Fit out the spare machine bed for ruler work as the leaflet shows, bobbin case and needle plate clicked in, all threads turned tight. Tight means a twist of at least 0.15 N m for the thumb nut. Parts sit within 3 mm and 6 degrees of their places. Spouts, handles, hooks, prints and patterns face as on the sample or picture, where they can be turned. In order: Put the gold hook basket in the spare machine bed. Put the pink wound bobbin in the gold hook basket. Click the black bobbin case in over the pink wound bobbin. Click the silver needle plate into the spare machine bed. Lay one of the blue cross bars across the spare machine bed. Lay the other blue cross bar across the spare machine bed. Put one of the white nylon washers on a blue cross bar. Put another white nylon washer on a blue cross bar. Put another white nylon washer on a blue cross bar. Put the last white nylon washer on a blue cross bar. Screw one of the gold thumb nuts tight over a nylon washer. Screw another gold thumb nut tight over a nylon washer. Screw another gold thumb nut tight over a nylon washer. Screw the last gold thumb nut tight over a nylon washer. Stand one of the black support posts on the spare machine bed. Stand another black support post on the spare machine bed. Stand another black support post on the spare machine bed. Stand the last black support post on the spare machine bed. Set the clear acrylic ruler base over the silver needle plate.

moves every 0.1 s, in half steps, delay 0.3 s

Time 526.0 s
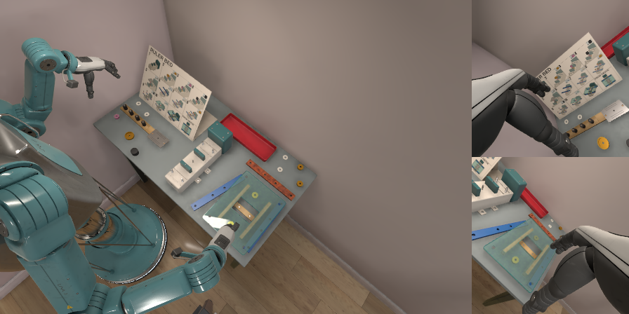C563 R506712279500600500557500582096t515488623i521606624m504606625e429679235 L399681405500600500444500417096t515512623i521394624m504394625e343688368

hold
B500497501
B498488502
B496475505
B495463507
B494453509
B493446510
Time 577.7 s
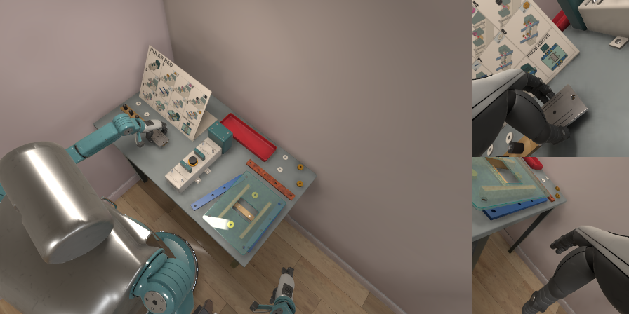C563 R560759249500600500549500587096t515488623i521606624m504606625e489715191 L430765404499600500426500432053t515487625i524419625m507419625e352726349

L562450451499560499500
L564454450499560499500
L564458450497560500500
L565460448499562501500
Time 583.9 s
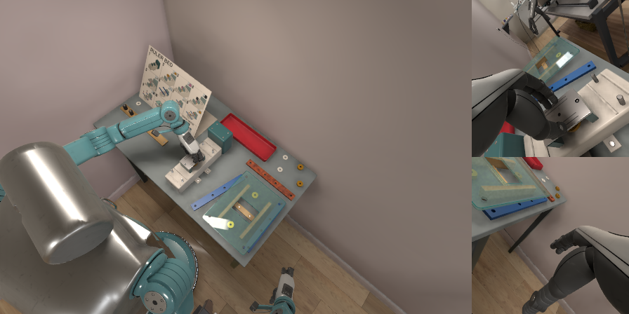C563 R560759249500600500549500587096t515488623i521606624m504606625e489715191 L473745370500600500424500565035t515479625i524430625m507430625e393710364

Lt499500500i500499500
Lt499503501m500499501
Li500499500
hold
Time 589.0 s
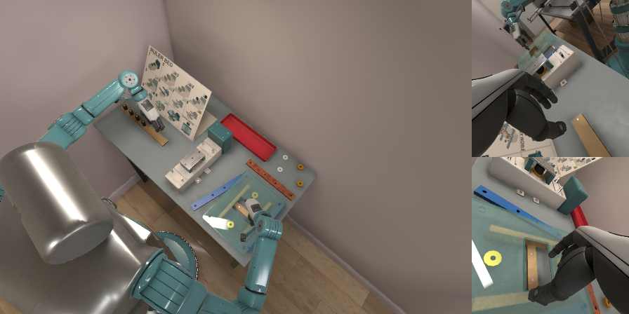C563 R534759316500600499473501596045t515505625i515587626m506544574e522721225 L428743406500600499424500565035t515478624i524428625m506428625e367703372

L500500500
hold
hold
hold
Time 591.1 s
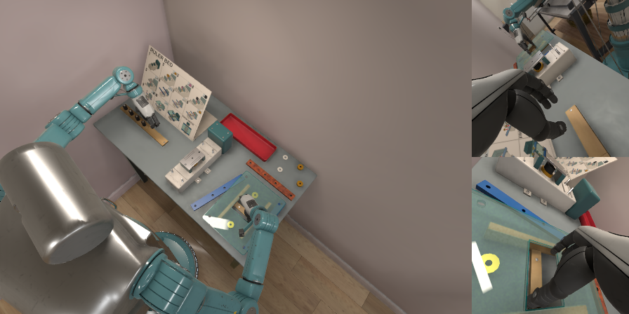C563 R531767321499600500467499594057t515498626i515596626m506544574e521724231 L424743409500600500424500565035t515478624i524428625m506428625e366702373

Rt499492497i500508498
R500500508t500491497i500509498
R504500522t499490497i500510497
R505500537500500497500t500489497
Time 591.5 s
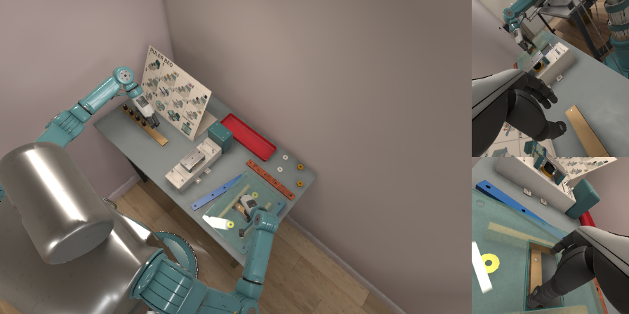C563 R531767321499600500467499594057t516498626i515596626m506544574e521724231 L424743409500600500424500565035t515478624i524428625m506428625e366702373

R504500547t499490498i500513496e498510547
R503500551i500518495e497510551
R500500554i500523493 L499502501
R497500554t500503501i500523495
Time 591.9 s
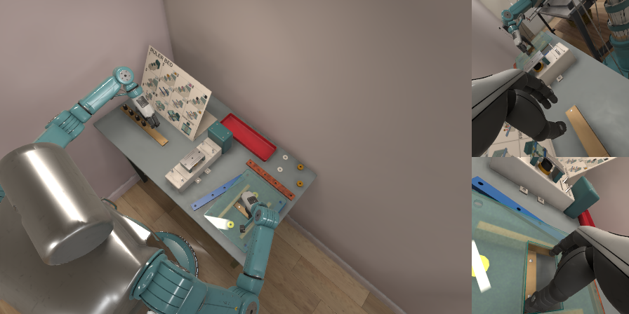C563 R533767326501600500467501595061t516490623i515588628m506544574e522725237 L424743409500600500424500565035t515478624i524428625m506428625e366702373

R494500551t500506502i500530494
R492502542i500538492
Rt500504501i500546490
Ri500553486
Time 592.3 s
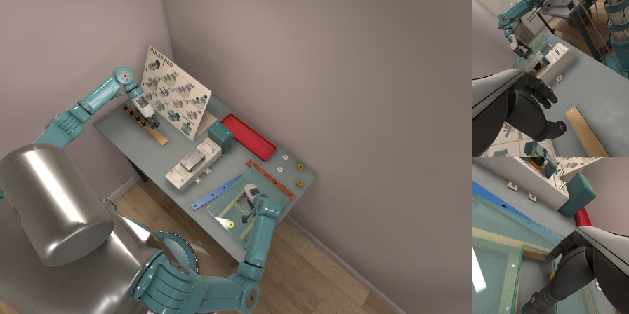C563 R535766333501600500468501595056t515488623i516575628m506544574e522725244 L424743409500600500424500565035t515478624i524428625m506428625e366702373

Ri500558483
Ri501561480
R484508518t500502500i500543491
R482510514503498505500t500505500i499528496
R481512507i499524497
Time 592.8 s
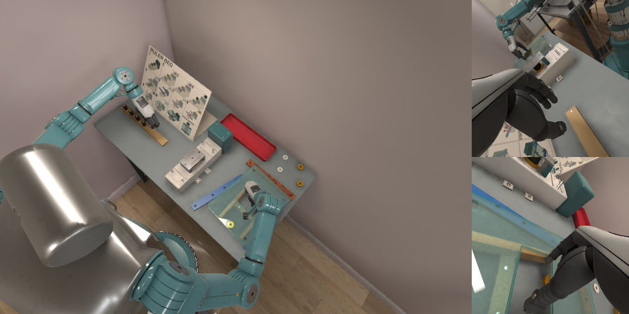C563 R535766335502600499467501595049t515493624i516572628m506544574e523725247 L424743409500600500424500565035t515478624i524428625m506428625e366702373

R483512498503498505500t500504500
R489510488t500504500
R491506486t500502500i501519499
R490502491497498503500t500502500i502520499
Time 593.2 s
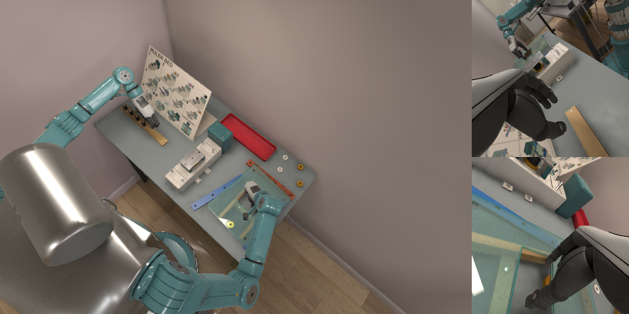C563 R535766335500600501467499595044t515498625i515570627m506544574e522725247 L424743409500600500424500565035t515478624i524428625m506428625e366702373

R489500498i503519498
Ri503520498
Ri504521498
Ri504522497
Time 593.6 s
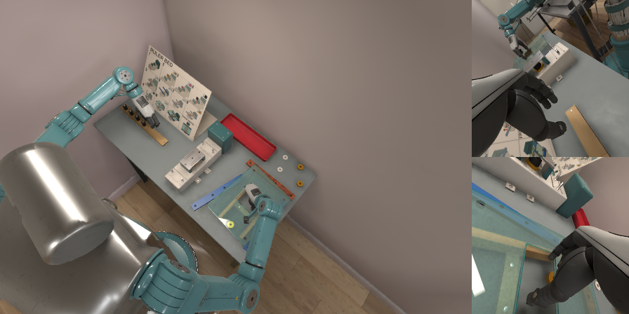C563 R535766332499600501468499595046t515501625i513581626m506544574e522725243 L424743409500600500424500565035t515478624i524428625m506428625e365702373

Ri505523497
R493502499i505523496
R501500487500498500500i505525496
R503498484499498499500i505524495
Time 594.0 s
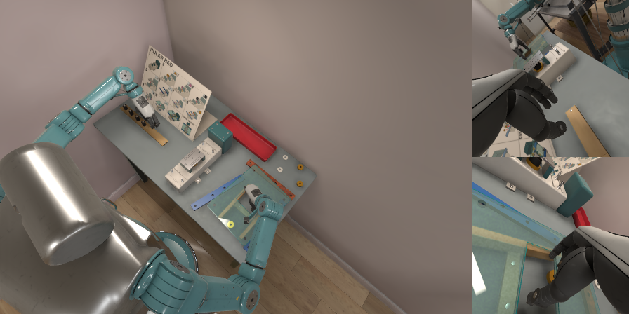C563 R536766331499600501468499595048t515501625i514585626m506544574e522725243 L424743409500600500424500565035t515478624i524428625m506428625e366702373

Ri504520495
R494498500
Rt499501500i498493502
Rt499505500i497483503m500500497
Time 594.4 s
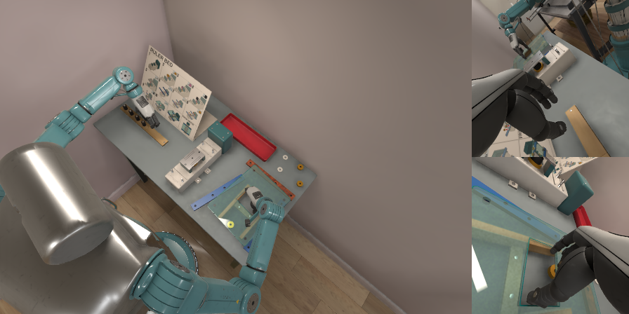C563 R537766329500600500468500595052t516504625i517599624m506544574e523724241 L424743409500600500424500565035t515478624i524428625m506428625e365702373

Rt499506500i497480503
Rt500494499i499496500m500500501
R500500503t500486499i500510499
R499500507t500484499i500514499
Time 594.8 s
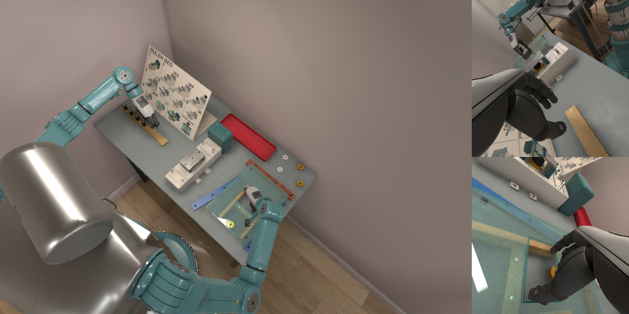C563 R536766329500600500467500595044t516508625i516592626m506544573e523724241 L424743409500600500424500565035t515478624i524428625m506428625e365702373

R496500510t499487499
R496500510t499490499
R496500510t499491499i500506499
R496502510t499492498i500508498
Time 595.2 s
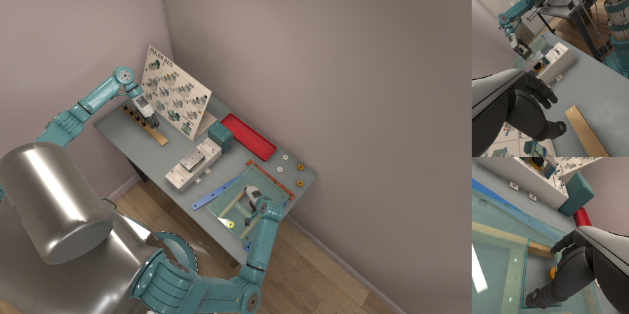C563 R536766330500600500467500595056t516499625i515596626m506544574e523724241 L424743409500600500424500565035t515478624i524428625m506428625e366702373

R496502513t498492498i500509498
R496500513i500511497
R496500513t499496499i500510497
R495500512t500503500i500503499m500500499
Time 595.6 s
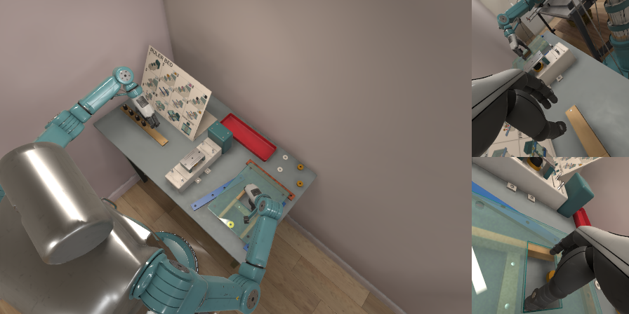C563 R535766332500600500467500595059t515495625i515594627m506544575e523725244 L424743409500600500424500565035t515478624i524428625m506428625e366702373

R495502512t500509501i500496501m500500497
R495502512
R496500510t500495499i500506499m500500501
R496500510i500510497
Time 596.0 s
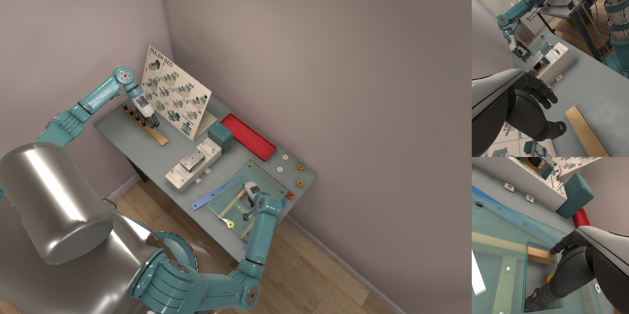C563 R535766334500600500467500595057t515497625i515595626m506544574e523725246 L424743409500600500424500565035t515478624i524428625m506428625e366702373

R496500510i500512497
R498500511i500510497
R498500509t500496499i500511496
R497500506t500495499i500511496
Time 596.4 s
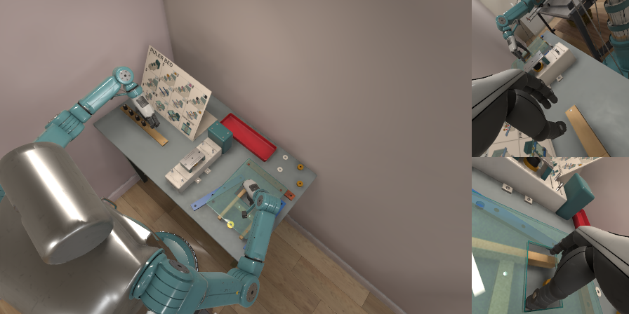C563 R534766337500600500467500594058t515496625i515595627m506544574e522725248 L424743409500600500424500565035t515478624i524428625m506428625e366702373

Rt500493499i500511496
Ri500512495
Rt501491498
Ri500513495
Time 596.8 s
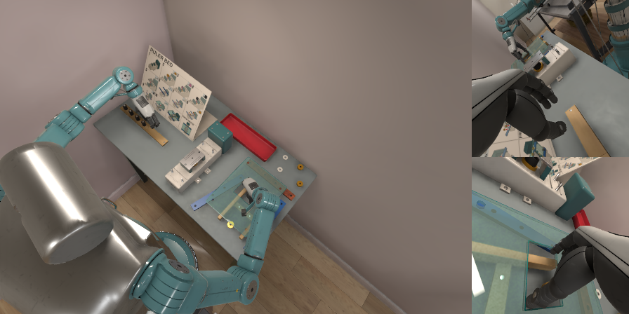C563 R533766338500600500467500595057t515498625i515597626m506544574e522725249 L424743409500600500424500565035t515478624i524428625m506428625e366702373

Rt501489497i500513494
Ri500514494
Rt500488496i500515493
Rt500487496i500516493
Rt500486496i500516492
Rt499485496i500516494
Rt499484496i500516495
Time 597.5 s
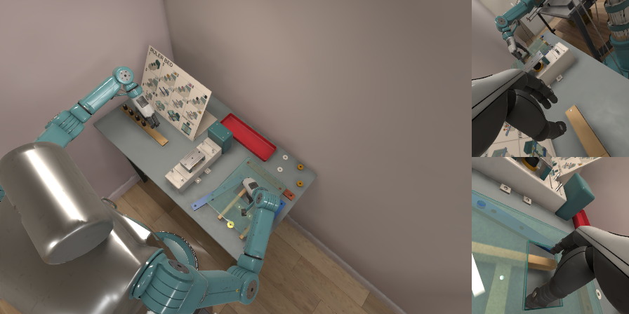C563 R533766338500600500467500594057t516498625i515598626m506544574e522725249 L424743409500600500424500565035t515478624i524428625m506428625e366702373

Rt499483495
Rt499482495i500516496
Rt499481495i500517496
Rt499480494
hold
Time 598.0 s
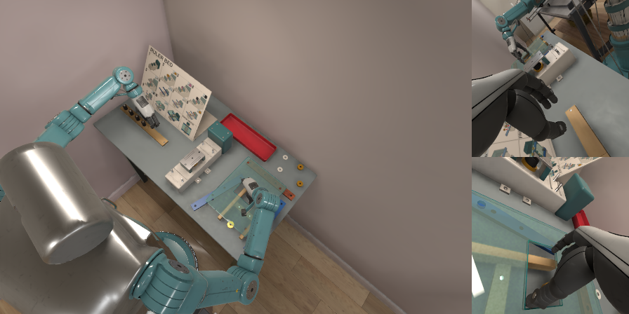C563 R533766338500600500467500595058t515498625i515599624m506544574e522725249 L424743409500600500424500565035t515478624i524428625m506428625e366702373

Rt500479494
Rt500479493i501518493
Rt500478493
hold
Ri501518494
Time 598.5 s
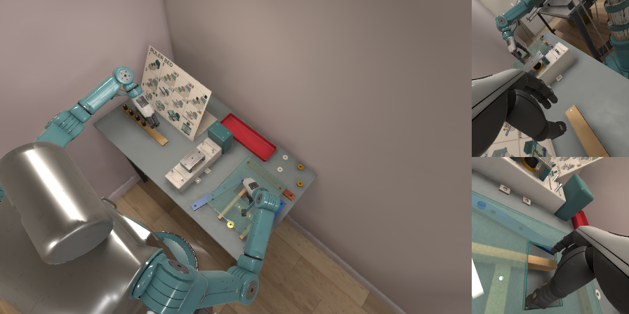C563 R533765338500600500467500595057t515498625i515598625m506544574e522725249 L424743409500600500424500565035t515478624i524428625m506428625e366702373

Ri501517495
Rt500479493i501516495
Ri501515496
Rt500479493i501515496
Ri501514496
Rt499479492
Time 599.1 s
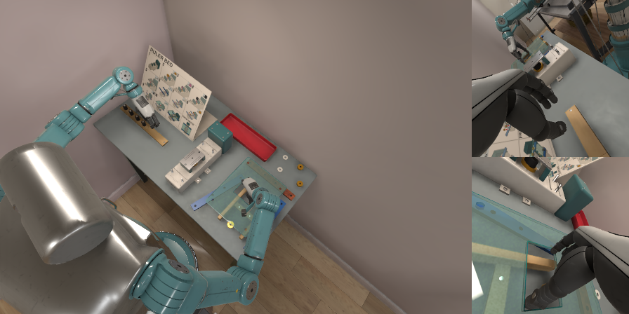C563 R533765338500600501467499595059t516496625i515596626m506544574e522725249 L424743409500600500424500565035t515478624i524428625m506428625e366702373

Rt499479492
Ri500516495
hold
hold
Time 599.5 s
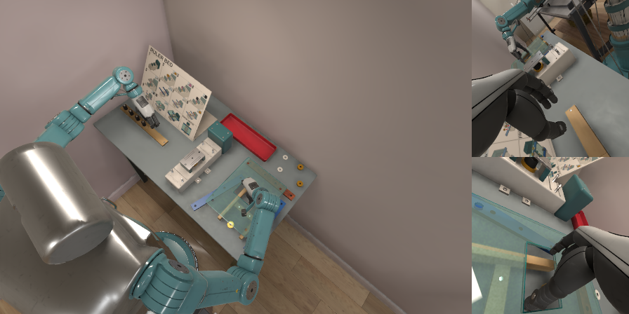C563 R533765338500600501467499595059t516494625i516594626m506544574e522725249 L424743409500600500424500565035t515478624i524428625m506428625e366702373

Rt499483494
Rt499484494
Rt499486495i500516496
Rt500487495
Ri500515496
Rt500487495i500514496
Rt500486496
Rt501486496i500512497
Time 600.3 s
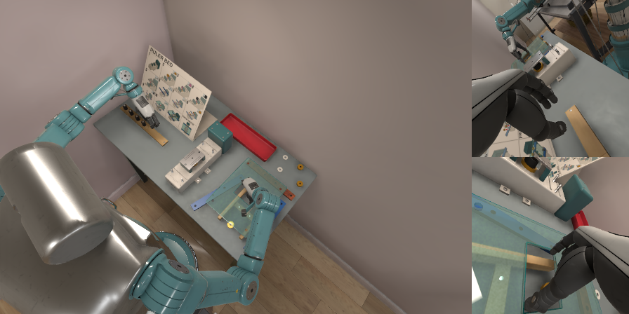C563 R533765338500600501467499594059t515495624i515595626m506544574e522725249 L424743409500600500424500565035t515478624i524428625m506428625e366702373

hold
Rt500486496i500511497
hold
hold
